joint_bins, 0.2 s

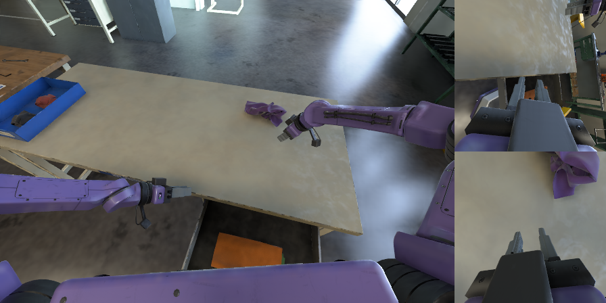R joints 116 45 37 90 -58 -39 -2, 612 -281 896, 35 20 -92, 64 -76 7, 36. L joints 132 57 8 134 69 -12 -122, 374 130 897, 27 -76 -59, -47 -64 61, 24. Torso joints 770. Base. Head -3 54. Camera 123 -4 1475, 58 -3 -81, -5 -100 0

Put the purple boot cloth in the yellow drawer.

107 120 139 99 143 137 121 97 128 128 128 128 128 128 128 65 128 128 128 128 128 128
